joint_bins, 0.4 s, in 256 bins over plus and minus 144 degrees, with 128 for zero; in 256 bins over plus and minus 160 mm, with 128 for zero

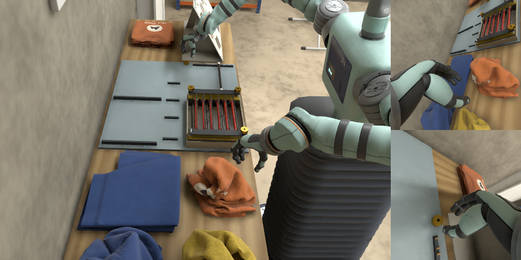R joints 88 78 -122 80 70 -41 106, 537 -540 63, 0 0 -100, 71 -71 0, 33, tips 12 17 105, 20 62 105, 5 62 105. L joints 57 114 -54 127 128 -47 -2, 392 325 256, 0 0 -100, -76 65 0, 35, tips 13 -15 105, 20 -62 106, 5 -63 106. Torso joints 259. Base. Camera 563 979 927, -4 -75 -66, -100 1 5

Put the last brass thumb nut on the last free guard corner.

128 128 128 128 128 128 128 103 128 128 128 128 128 128 128 128 128 128 128 128 128 128 128 128 112 128 128 128 128 128 128 128 128 128 128 128 128 128
